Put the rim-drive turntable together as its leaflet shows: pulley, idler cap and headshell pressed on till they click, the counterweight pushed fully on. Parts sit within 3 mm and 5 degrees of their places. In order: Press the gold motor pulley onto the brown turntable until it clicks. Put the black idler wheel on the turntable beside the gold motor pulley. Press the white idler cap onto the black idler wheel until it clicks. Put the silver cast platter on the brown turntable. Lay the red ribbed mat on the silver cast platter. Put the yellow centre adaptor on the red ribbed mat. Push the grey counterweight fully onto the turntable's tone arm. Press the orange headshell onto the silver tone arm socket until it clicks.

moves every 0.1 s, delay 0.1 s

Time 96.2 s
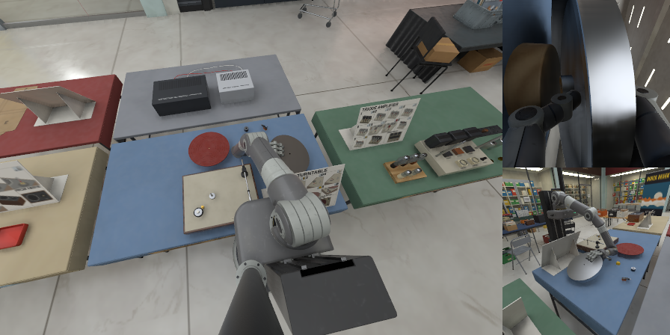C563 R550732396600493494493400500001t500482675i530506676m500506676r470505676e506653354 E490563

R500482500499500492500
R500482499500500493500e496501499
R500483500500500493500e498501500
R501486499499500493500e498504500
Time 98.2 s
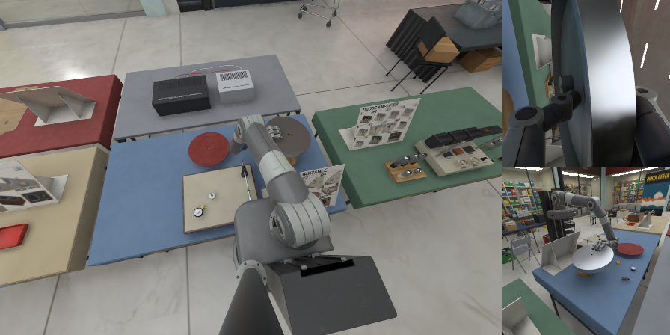C563 R541705412595482526483402494001t500482675i530506676m500506676r470505676e501629358 E490563

R467474508501482497500e484473496
R464477500502483497500e481476493
R463479494502483497500e478478491
R463483486501484497500
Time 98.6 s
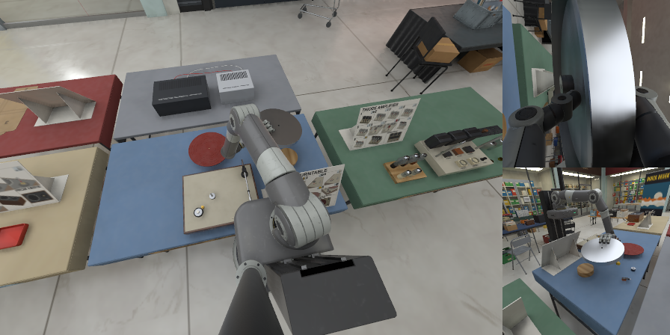C563 R525696414584482551485402489001t500482675i530506676m500506676r470505676e494616356 E490563

R464485481502485497500t500523489i500494498m500495498
R466488476502485497500e470490483
R468489474502486497500
R471492471502487497500
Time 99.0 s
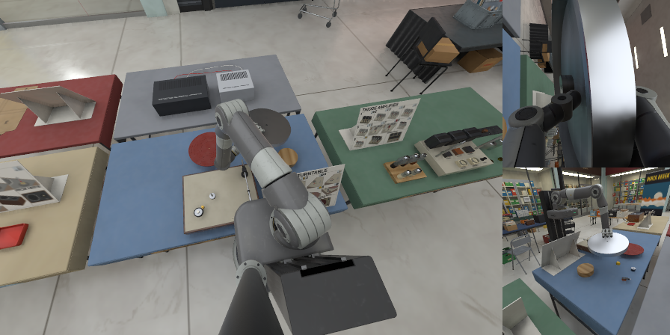C563 R509692404569481570488402486001t500482675i530506676m500506676r470506676e483608350 E490563

R473493468503488497500
R474494465503488497500e457501465
R475495464503489497500e458502462
R477497463503489498500
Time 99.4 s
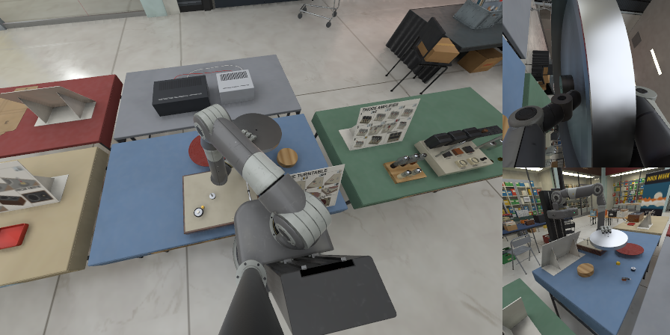C563 R497690390554480582490402483001t500482675i530505677m500506676r470505676e467606337 E490563

R479498463503490498500
R480498463503490498500e469509462
R481499462503490498500e472511462
R482500461503490498500e473510460
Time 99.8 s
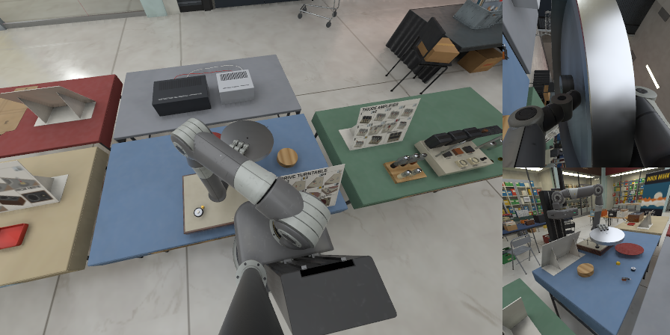C563 R487690373539479590493402481001t500481675i530505677m500506676r470505676e455606322 E490563

R483501461503490499500
R484502461503491499500e472511446
R484503460503491498500e474513441
R484503460503490499500e480517444
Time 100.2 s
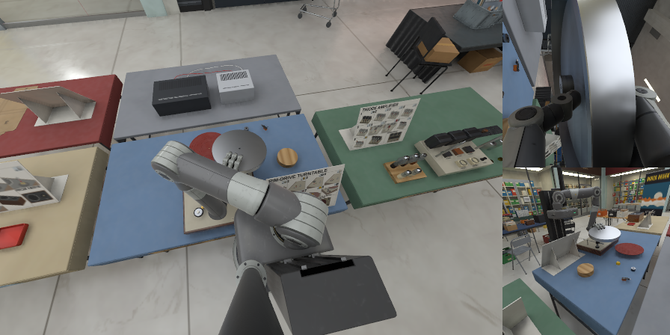C563 R479692356525479595495402479001t500482675i530506677m500506676r470505676e444610301 E490563

R485505460503490499500e485518448
R485505462503490499500
R485506462503490499500
R485506462503490499500
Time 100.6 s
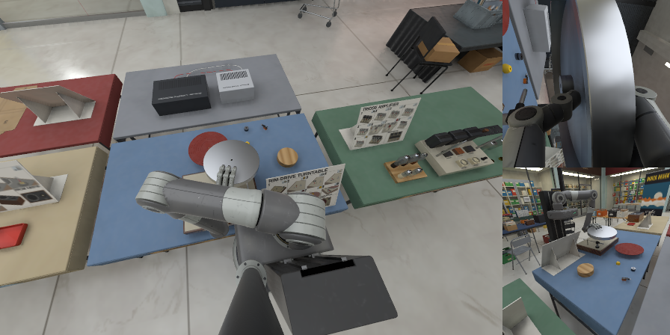C563 R471695336507479597499402479001t500481675i530505677m500506676r470505676e439615280 E490563

R484509462503490499500e498520442
R484511463503490500500
R483512464503489500500
R483515466503488499500
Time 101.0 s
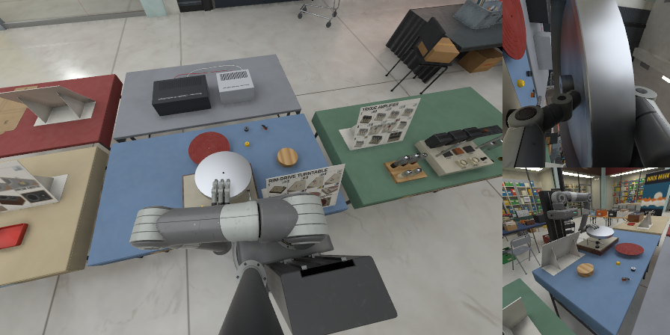C563 R464701322493478597502402478001t500481675i530505677m500506676r470505676e439621258 E490563

R481516469503488500500e509525461
R482516475503489500500t500524489m500496499e509524470
R483515482503490500500e509523476
R485513488502492500500e508520482
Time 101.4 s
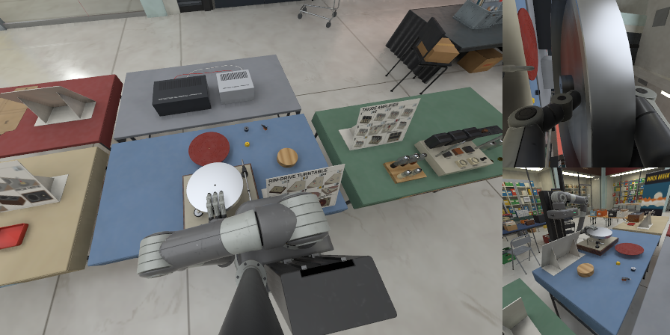C563 R455709310477477595505403478001t500481675i530505677m500506677r470505676e442631245 E490563

R487510491502493500500e506515488
R491508494502495500500
R493505496502496500500
hold
